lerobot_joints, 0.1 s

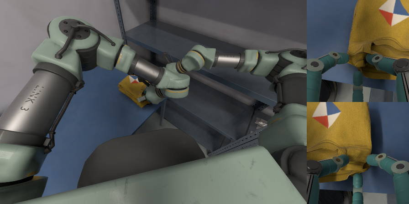R joints 86 52 -95 112 -118 51 -45, 546 -147 106, 40 50 -77, 21 -87 -45, 34, tips 0 -25 146, 22 13 147, -22 13 147. L joints 102 -13 -113 102 -143 120 66, 447 -48 105, 50 39 -78, 87 -22 45, 34, tips 0 25 147, 22 -13 146, -21 -12 147. Torso joints 327. Base. Head -12 54. Camera 97 -18 551, 57 -11 -82, -20 -98 0
{"right_j1.pos": 85.6, "right_j2.pos": 52.2, "right_j3.pos": -95.3, "right_j4.pos": 112.3, "right_j5.pos": -118.1, "right_j6.pos": 51.4, "right_j7.pos": -45.5, "right_grip.pos": 24, "right_thumb_x.pos": 0.0, "right_thumb_y.pos": -25.1, "right_thumb_z.pos": 146.5, "right_index_x.pos": 21.7, "right_index_y.pos": 12.6, "right_index_z.pos": 147.0, "right_middle_x.pos": -21.6, "right_middle_y.pos": 12.7, "right_middle_z.pos": 147.1, "left_j1.pos": 102.1, "left_j2.pos": -13.0, "left_j3.pos": -112.7, "left_j4.pos": 101.6, "left_j5.pos": -143.3, "left_j6.pos": 120.3, "left_j7.pos": 66.0, "left_grip.pos": 24, "left_thumb_x.pos": 0.0, "left_thumb_y.pos": 24.6, "left_thumb_z.pos": 146.8, "left_index_x.pos": 21.6, "left_index_y.pos": -12.6, "left_index_z.pos": 146.2, "left_middle_x.pos": -21.4, "left_middle_y.pos": -12.3, "left_middle_z.pos": 146.9, "t1.pos": 326.6, "forward.pos": 0.0, "left.pos": 0.0, "turn_left.pos": 0.0, "pan.pos": -11.6, "tilt.pos": 54.4}

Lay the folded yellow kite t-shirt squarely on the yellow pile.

{"right_j1.pos": 89.2, "right_j2.pos": 51.2, "right_j3.pos": -96.4, "right_j4.pos": 112.1, "right_j5.pos": -116.2, "right_j6.pos": 57.1, "right_j7.pos": -46.8, "right_grip.pos": 24, "right_thumb_x.pos": 0.0, "right_thumb_y.pos": -24.9, "right_thumb_z.pos": 147.1, "right_index_x.pos": 21.9, "right_index_y.pos": 12.6, "right_index_z.pos": 147.0, "right_middle_x.pos": -21.8, "right_middle_y.pos": 12.7, "right_middle_z.pos": 147.0, "left_j1.pos": 102.5, "left_j2.pos": -10.8, "left_j3.pos": -109.5, "left_j4.pos": 102.8, "left_j5.pos": -141.5, "left_j6.pos": 119.6, "left_j7.pos": 65.1, "left_grip.pos": 24, "left_thumb_x.pos": 0.0, "left_thumb_y.pos": 24.7, "left_thumb_z.pos": 146.8, "left_index_x.pos": 22.0, "left_index_y.pos": -13.0, "left_index_z.pos": 146.2, "left_middle_x.pos": -21.4, "left_middle_y.pos": -12.2, "left_middle_z.pos": 146.9, "t1.pos": 326.6, "forward.pos": -0.1, "left.pos": 0.1, "turn_left.pos": 0.0, "pan.pos": -11.7, "tilt.pos": 54.4}
